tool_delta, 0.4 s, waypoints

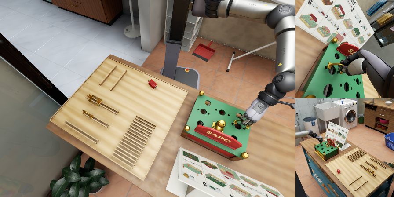R 394 603 213, -5 100 -4, -72 -7 -69, 0, tips 12 35 104, 20 40 105, 6 41 105, -9 35 49. Base. Camera 748, -2 88 48, 100 3 0

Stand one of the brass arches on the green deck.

R499501504500498503500t500507498i498496499m500497499r500499501 B500500500
